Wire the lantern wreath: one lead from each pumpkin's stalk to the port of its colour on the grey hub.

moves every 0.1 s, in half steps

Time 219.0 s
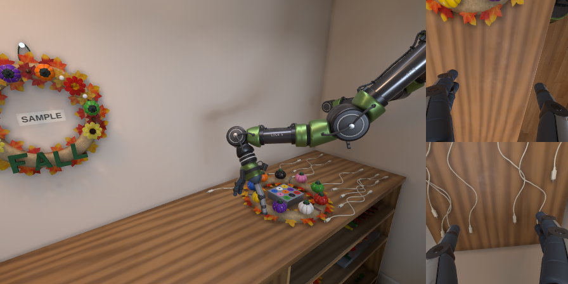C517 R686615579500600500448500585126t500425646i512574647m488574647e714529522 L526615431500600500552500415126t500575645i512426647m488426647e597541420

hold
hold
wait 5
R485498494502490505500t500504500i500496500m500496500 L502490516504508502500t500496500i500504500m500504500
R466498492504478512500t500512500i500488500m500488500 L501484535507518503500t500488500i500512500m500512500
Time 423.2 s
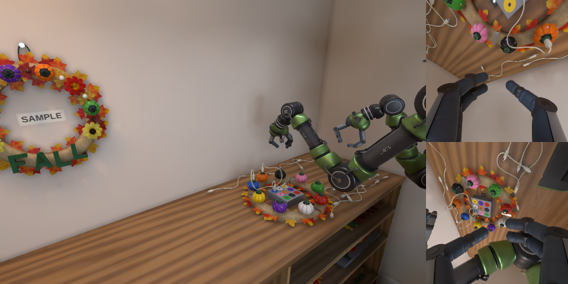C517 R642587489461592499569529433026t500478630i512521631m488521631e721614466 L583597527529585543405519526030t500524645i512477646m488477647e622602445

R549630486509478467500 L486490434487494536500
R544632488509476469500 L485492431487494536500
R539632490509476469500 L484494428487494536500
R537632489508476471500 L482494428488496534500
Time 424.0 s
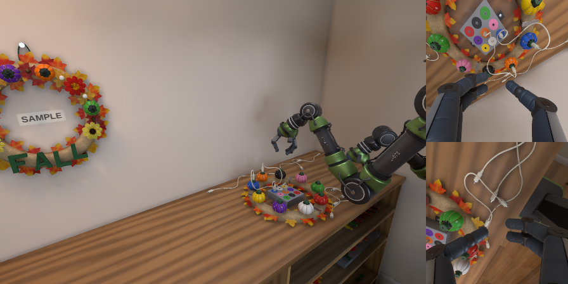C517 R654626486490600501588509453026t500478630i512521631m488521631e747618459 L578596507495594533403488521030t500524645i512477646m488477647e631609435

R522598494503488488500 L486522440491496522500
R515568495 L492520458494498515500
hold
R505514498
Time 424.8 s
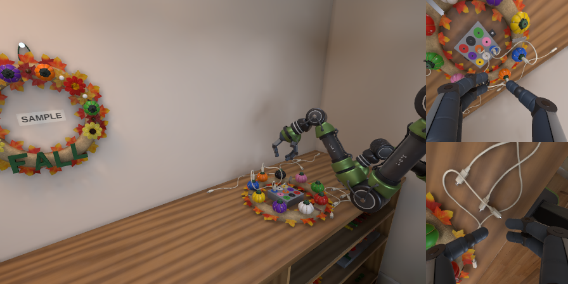C517 R657642485497600502591504458026t500478630i512521631m488521631e754618458 L575599497483595528405477520030t500524645i512477646m488477647e635612429

R501550507500516500500t500495500i500505500m500505500
R501574509500516500500
R501580507499512502500
R502570505
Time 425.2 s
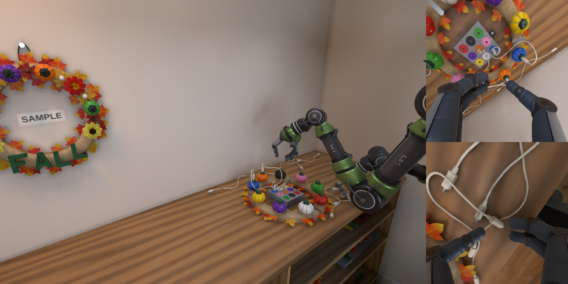C517 R657653487497600501587503451035t500473630i512526631m488526631e756617457 L575599497483595528405477520030t500524645i512477646m488477647e635612429

R502552501
R500530500 L503498499
hold
hold
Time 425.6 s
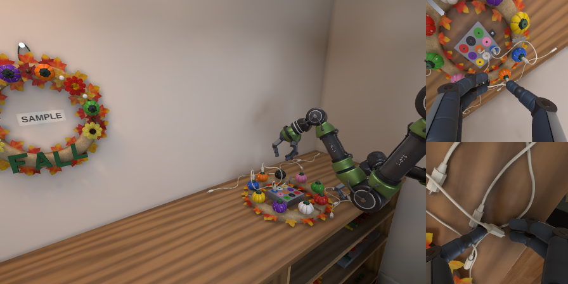C517 R657657487497600501587504450036t500473630i512526629m488526630e757617457 L575599497483595528405477520030t500524645i512477646m488477647e635612429

R500508500
Ri500500502
Ri500500503
Rt500499500
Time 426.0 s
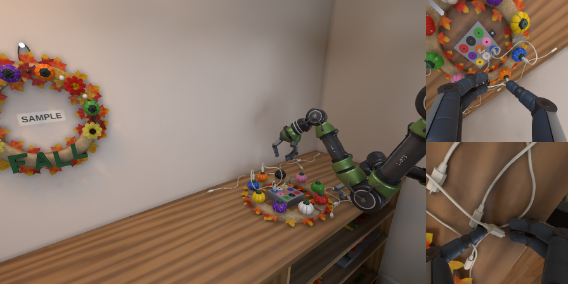C517 R657657487497600501587504450036t500473629i512526629m488526630e757617457 L575599497483595528405477520030t500524645i512477646m488477647e635612429

hold
Ri500500504
Rt500505500i500502502m500495500
hold
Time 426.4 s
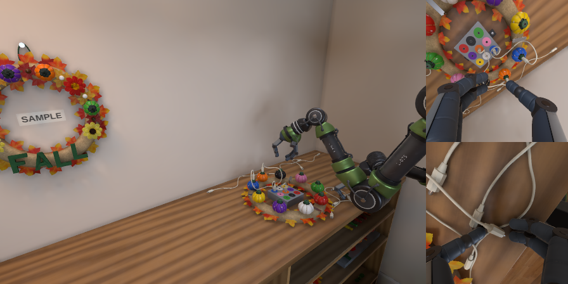C517 R657657487497600501587504450033t500475629i512527629m488524630e757617457 L575599497483595528405477520030t500524645i512477646m488477647e635612429

hold
Rt500505500m500495500
R503506497
Rt500504500i500501502m500495500
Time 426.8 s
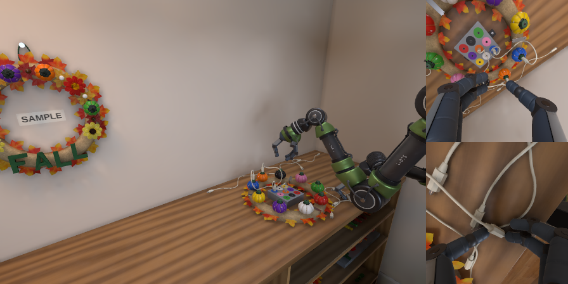C517 R657657487497600501587504450026t500480629i512527628m488519630e757617457 L575599497483595528405477520030t500524645i512477646m488477647e635612429

Rt500504500m500495500
Rt500504500i500502502m500495500
Rt500504500m500495500
Rt500504500m500495500
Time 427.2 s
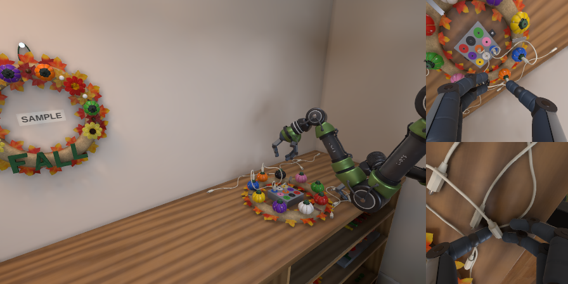C517 R657657487496600501587504450019t500485629i512527628m488514630e757617457 L575599497483595528405477520030t500524645i512477646m488477647e635612429

Rt500504500m500498500
Rt500502499i500499502m500499499
Rt500506497i500496501m500496498
Rt500509494i500492499m500492496
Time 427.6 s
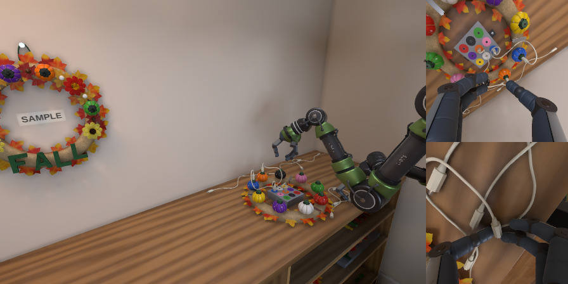C517 R657657487497600501587504450014t500488628i512526628m488512630e757617457 L575599497483595528405477520030t500524645i512477646m488477647e635612429

Rt500509494
Ri500493500
Rt500506498i500494500m500493497
hold
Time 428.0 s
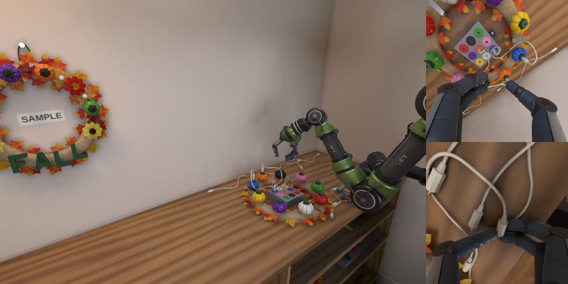C517 R657658487497600501587504450007t500492625i512521627m488510629e757617457 L575599497483595528405477520030t500524645i512477646m488477647e635612429

Rm500492497
Rt500505498
Ri500495500
Rm500491496
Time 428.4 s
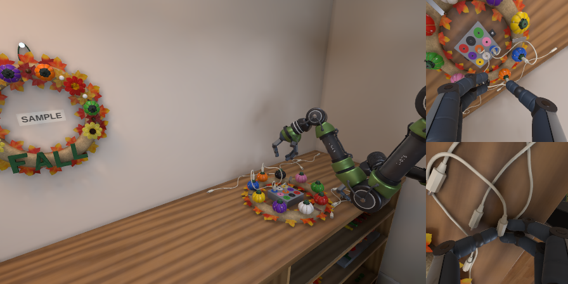C517 R657658487496600501587504450006t500492626i512521628m488510630e757617457 L575599497483595528405477520030t500524645i512477646m488477647e635612429

Rt500506497
hold
hold
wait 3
R497486497
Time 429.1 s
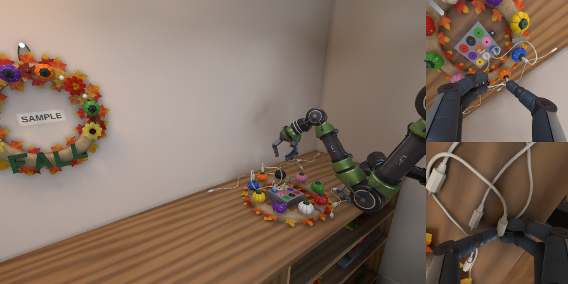C517 R657657487496600501587504450006t500493626i512521628m488510630e757617457 L575599497483595528405477520030t500524645i512477646m488477647e635612429

R491472490
R478468480
R466476466t500506497i500495499m500491496
R456488456
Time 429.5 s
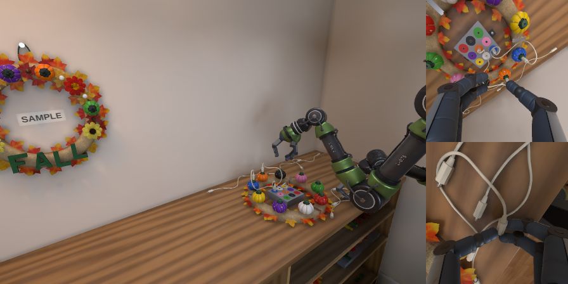C517 R655654485496600501587504450005t500493626i512520629m488509630e755618458 L575599497483595528405477520030t500524645i512477646m488477647e635612429

R449498451
R458510461
R474524474
R488522486
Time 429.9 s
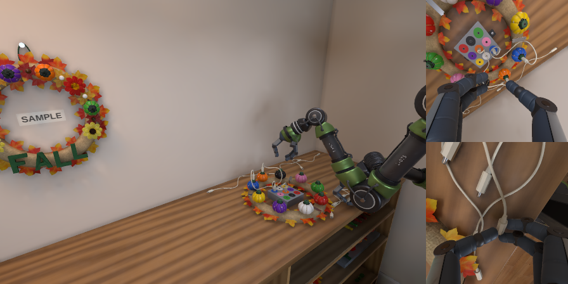C517 R648655478497600502587504450005t500493626i512520629m488509631e749618459 L575599497483595528405477520030t500524645i512477646m488477647e635612429

hold
hold
hold
hold
